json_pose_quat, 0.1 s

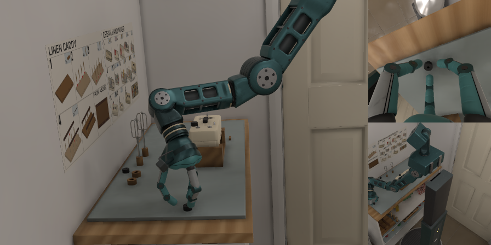R 478 198 44, 0 0 -100, 63 -77 0, 37, tips 0 -27 152, 23 13 152, -23 13 152. Base. Camera 311 1291 527, 13 -96 -25, -99 -12 -8
{"arm": {"position": [0.478, 0.198, 0.044], "rotation": [0.002, 0.941, 0.337, -0.003], "gripper": 0.037, "thumb": [0.000, -0.027, 0.152], "index": [0.023, 0.013, 0.152], "middle": [-0.023, 0.013, 0.152]}, "base": [0.000, 0.000, 0.000]}

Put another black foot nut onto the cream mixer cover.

{"arm": {"position": [0.473, 0.195, 0.043]}}
